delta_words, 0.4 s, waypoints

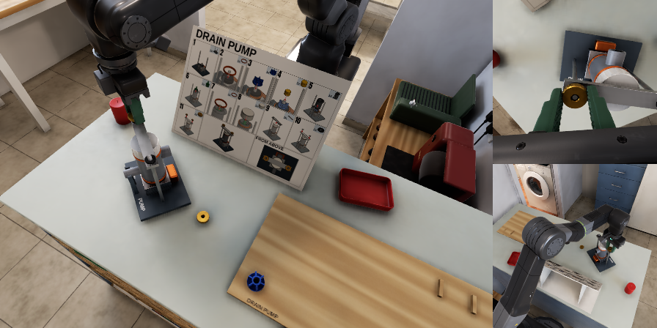R -204 445 451, 0 100 0, 63 0 -78, 29. Base. Camera 646, 7 80 59, 100 -9 0

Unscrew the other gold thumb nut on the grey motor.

R up 1 near 1 ccw 50 close 10 B500500500
